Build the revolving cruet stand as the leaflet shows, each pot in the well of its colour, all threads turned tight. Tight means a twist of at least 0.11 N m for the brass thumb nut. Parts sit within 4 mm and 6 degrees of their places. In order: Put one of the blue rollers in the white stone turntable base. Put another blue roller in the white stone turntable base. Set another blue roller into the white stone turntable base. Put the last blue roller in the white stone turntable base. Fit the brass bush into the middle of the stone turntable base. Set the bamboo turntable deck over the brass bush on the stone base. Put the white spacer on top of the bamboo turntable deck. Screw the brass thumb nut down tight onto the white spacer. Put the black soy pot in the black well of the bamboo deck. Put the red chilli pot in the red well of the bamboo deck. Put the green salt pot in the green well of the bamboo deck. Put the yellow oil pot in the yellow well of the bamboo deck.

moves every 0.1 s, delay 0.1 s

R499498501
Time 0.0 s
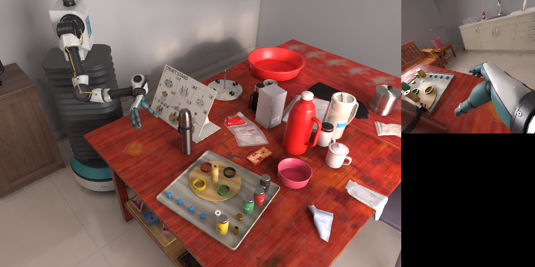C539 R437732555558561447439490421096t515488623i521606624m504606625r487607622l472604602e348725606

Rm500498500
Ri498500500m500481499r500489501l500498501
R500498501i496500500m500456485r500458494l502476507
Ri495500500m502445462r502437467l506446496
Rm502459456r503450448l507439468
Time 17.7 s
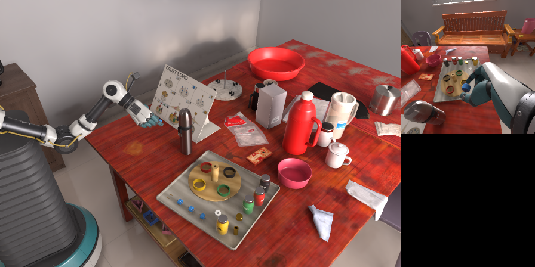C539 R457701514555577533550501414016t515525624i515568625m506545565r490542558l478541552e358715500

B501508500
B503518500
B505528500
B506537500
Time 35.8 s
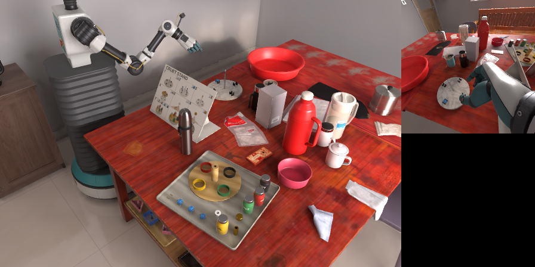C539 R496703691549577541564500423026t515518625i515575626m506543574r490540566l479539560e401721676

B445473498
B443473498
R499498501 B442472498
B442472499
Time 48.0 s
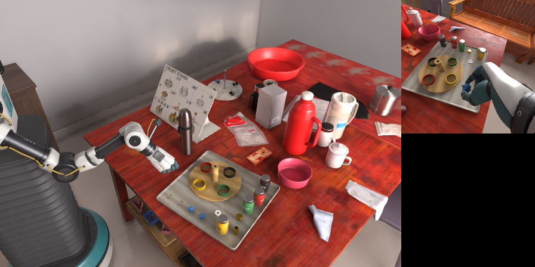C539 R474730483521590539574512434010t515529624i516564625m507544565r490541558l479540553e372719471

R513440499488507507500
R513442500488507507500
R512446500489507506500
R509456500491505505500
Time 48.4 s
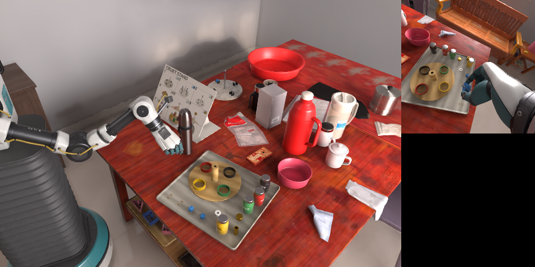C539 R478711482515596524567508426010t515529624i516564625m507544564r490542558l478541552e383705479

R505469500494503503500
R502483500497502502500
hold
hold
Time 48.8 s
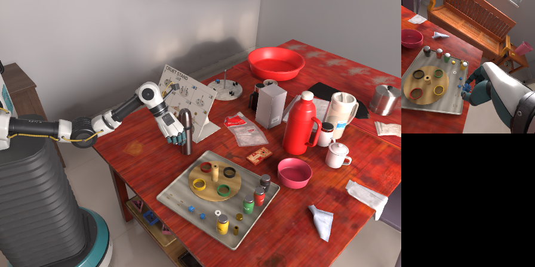C539 R481701482512598517563505423010t515529624i516564625m507544564r490542558l478541552e389692484

hold
hold
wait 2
B501505499
B501514498
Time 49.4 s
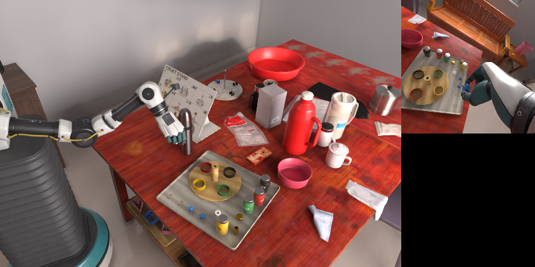C539 R481701482512598517563505423010t515529624i516564625m507544564r490542558l478541552e389691484

B502525497
B503536496
B505545494
B506552493
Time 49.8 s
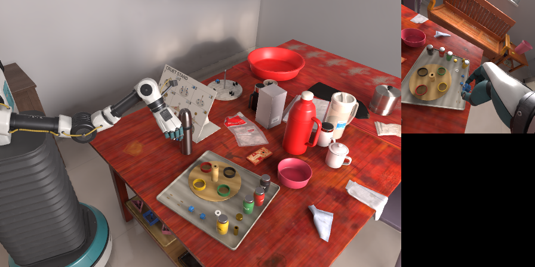C539 R477701491512598517563505422010t515529624i516564625m507544564r490542558l478541552e386691492

B507559492
B507564491
B507569490
B507571490
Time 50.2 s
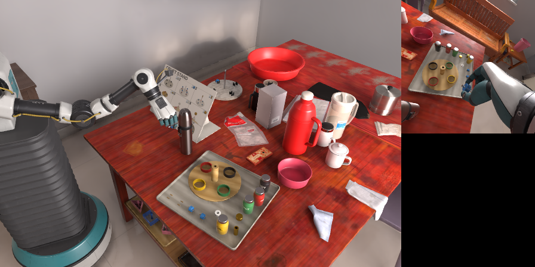C539 R471701510512598516561505421010t515529624i516564625m507544564r490542558l478541552e380691513

B507572491
B507571491
B507567491
B507564491
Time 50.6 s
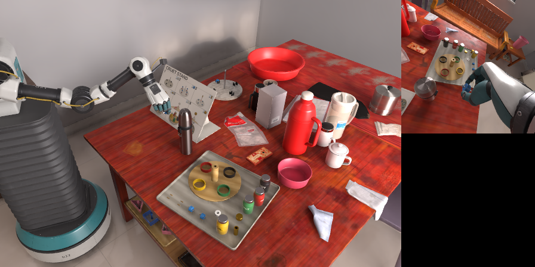C539 R463701535513598516559505419010t515529624i516564625m507544564r490542558l478541552e372691539

B506557492
B505550493
B505543494
B504532496
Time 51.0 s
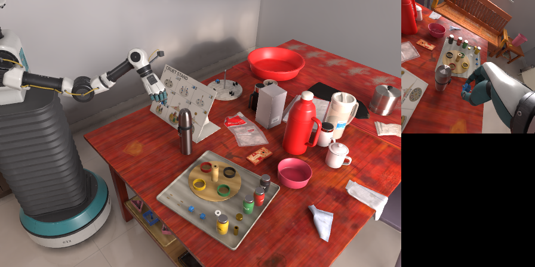C539 R457701553513598515557505418010t515529624i516564625m507544564r490542558l478541552e367691560

B502522497
B501513498
hold
B503502500
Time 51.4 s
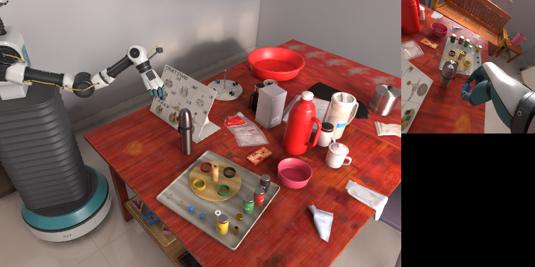C539 R455701560513598515556505417010t515529624i516564625m507544564r490542558l478541552e364691570

B506504500
B510508499
B513511499
B517514498
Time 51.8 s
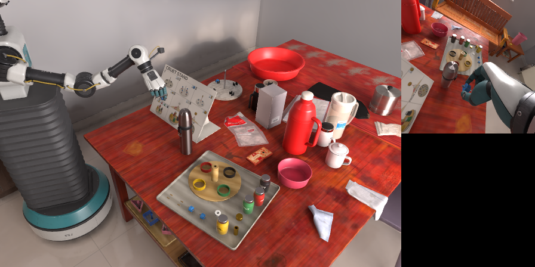C539 R458701561513598516556506417010t515529624i516564625m507544564r490542558l478541552e366691572

B520516498
B523519497
B526521497
B529523497
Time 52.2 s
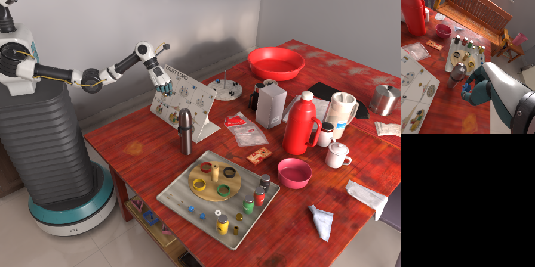C539 R464701570514598515555505417010t515529624i516564625m507544564r490542558l478541552e371691580

B532525497
B534528496
B537530496
B539532496
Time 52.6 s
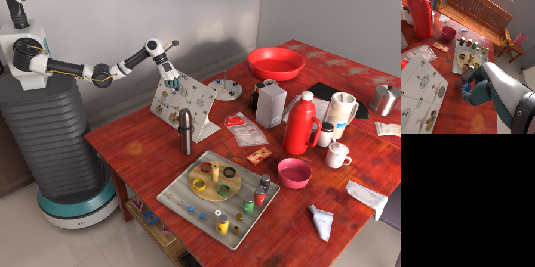C539 R473701582514598515555505416010t515529624i516564625m507544564r490542558l478541552e381691592

B542533496
B543534495
B545536495
B546537495
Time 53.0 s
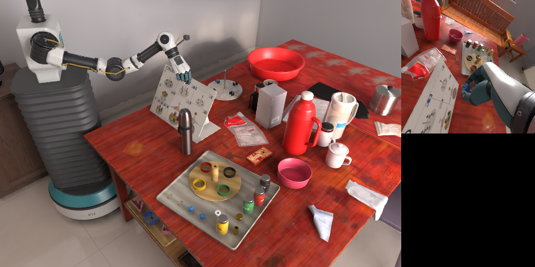C539 R488701600514598515553505416010t515529624i516564625m507544564r490542558l478541552e397691613

B548539495
B549539495
B550540495
B551540495
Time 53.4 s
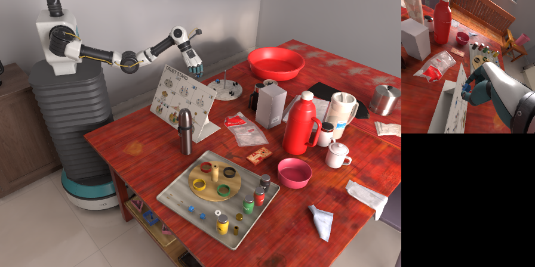C539 R500701616514598515552505415010t515529624i516564625m507544564r490542558l478541552e408691628

B552542494
B551541494
B552542494
B552541495
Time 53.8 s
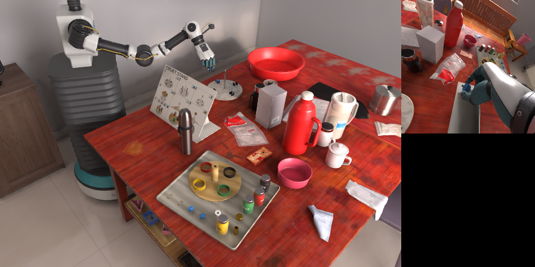C539 R517701634514598515551505414010t515529624i516564625m507544564r490542558l478541552e424691648

B551541495
B550540495
B550540494
B548538495
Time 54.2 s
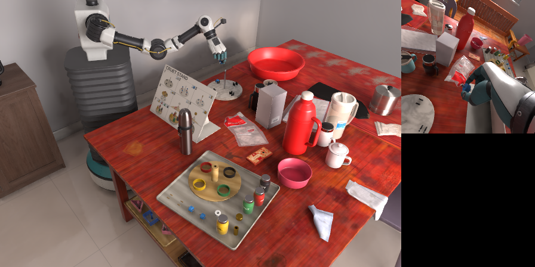C539 R533701652515598514549505413010t515529624i516564625m507544564r490542558l478541552e441691668

B548538495
B546537495
B544536495
B541534496
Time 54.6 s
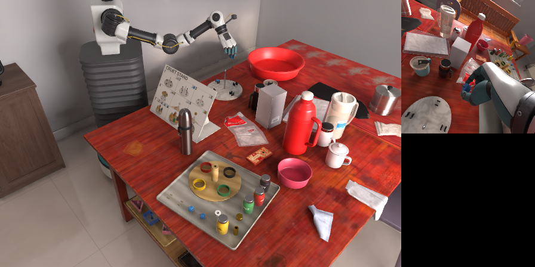C539 R548701669515598514548505413010t515529624i516564625m507544564r490542558l478541552e456691686

B540532496
B538530496
B536529496
B533527496
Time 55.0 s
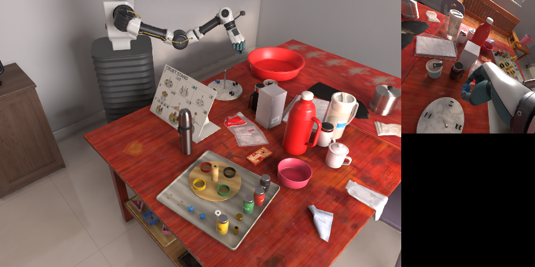C539 R561701683515598514547505412010t515529624i516564625m507544564r490542558l478541552e470691701

B530524496
B528522497
B525519498
B521517498
